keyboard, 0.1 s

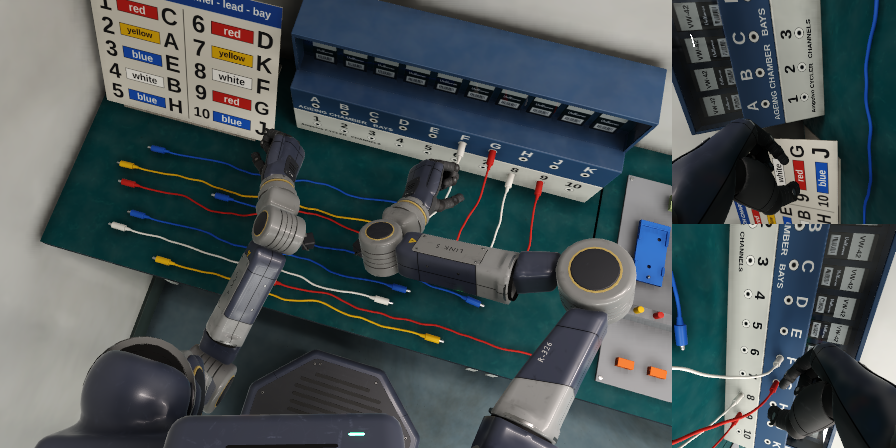R 203 993 359, 82 56 16, -17 -3 99, 13, tips 15 27 125, 15 67 126, 6 43 74, -10 40 66, -21 39 59. L -147 1027 449, -61 57 55, -65 4 -76, 13, tips 15 -28 124, 15 -67 125, 6 -44 74, -10 -40 66, -21 -39 59. Base. Camera 1148, -1 96 28, 100 1 0

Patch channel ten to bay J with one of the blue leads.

R> a9 f2 w2 e3 x1 L> a22 f4 w5 q3 x1
